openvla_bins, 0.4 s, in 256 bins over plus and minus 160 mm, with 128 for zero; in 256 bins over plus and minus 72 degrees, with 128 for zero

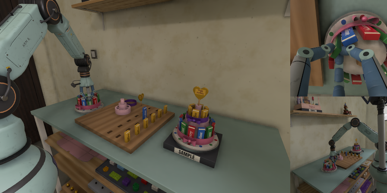R -375 15 964, 2 94 33, -47 -28 84, 6, tips 0 -17 146, 6 5 144, -7 5 144. Base. Camera 1286, 0 -94 -34

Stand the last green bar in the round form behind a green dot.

128 128 128 128 128 128 20 128 105 141 135 144 135 121 143 135 128 128 128
